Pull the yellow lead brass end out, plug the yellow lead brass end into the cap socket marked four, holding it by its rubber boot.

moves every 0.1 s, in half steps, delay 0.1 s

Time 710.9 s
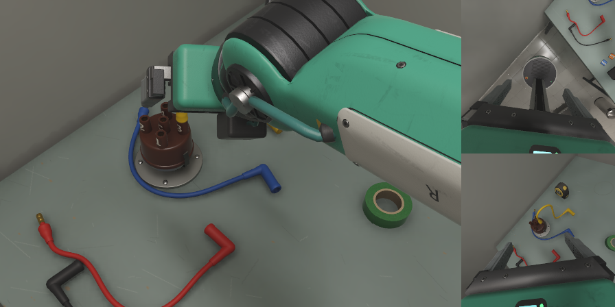C552 R493596347470574560595522521110e557525240 L396536271501600500599499487110e333417245

R481532515536472500500e487506521
R482528505534472501500e487504521
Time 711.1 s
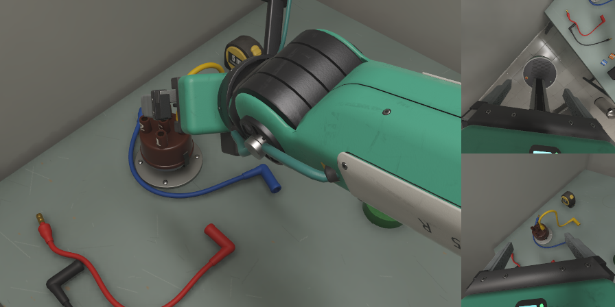C552 R491601350463565566593519532110e556525242 L396536271501600500599499487110e332418245

R484526494530472502500e489502517
R484520487526472502500e489502517
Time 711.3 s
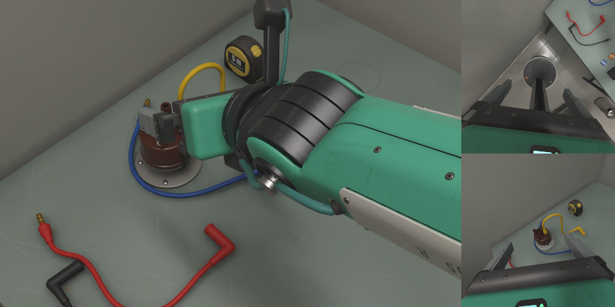C552 R490604351456556570588514544110e555526243 L396536271501600500599499487110e333417245

R485518481524474503500e489500517
R487516477523476502500e489500517
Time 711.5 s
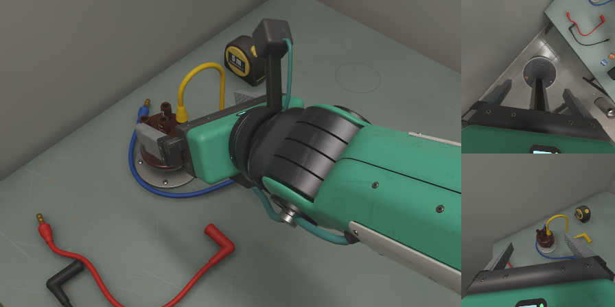C552 R488607350448549570583510555110e554526245 L396536271501600500599499487110e333417245

R488512475518478502500
R489508476516480502500
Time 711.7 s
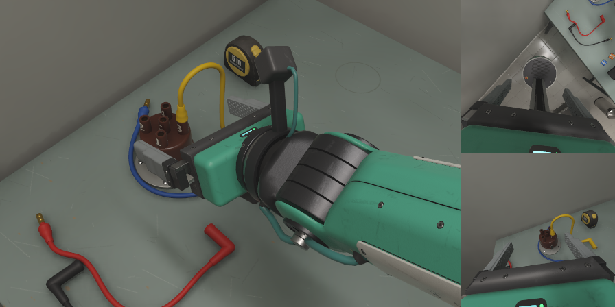C552 R487609348441543568577506563110e553526246 L396536271501600500599499487110e333417245

R490508478511482502500
R494506480508486502500e491498516
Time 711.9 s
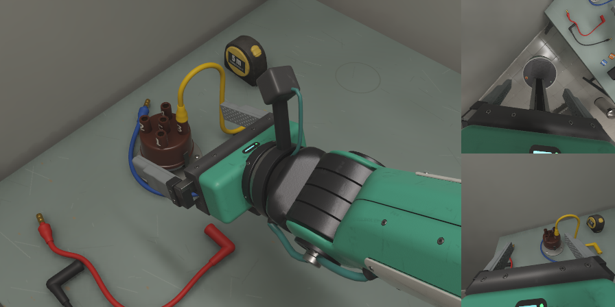C552 R486610345435538566572503569110e553527247 L396536271501600500599499487110e333417245

R494502484506490501500
hold
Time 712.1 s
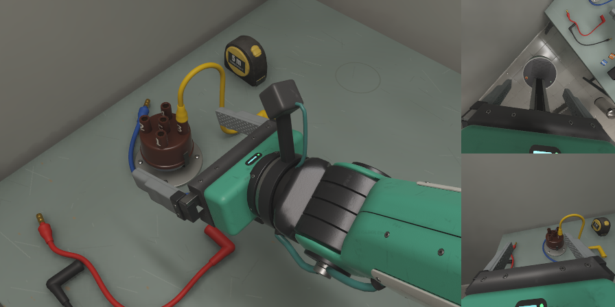C552 R485611343431535563568501573110e552526248 L396536271501600500599499487110e333417245

R497498495
hold
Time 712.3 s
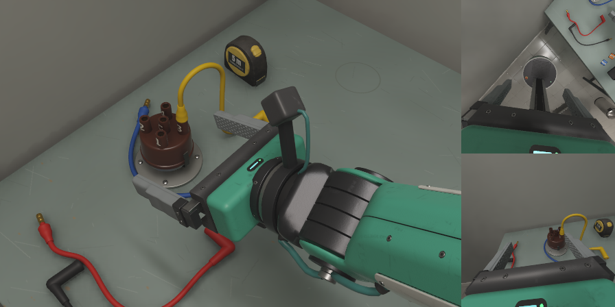C552 R485611342430535562567500575110e552526248 L396536271501600500599499487110e332418245

hold
hold
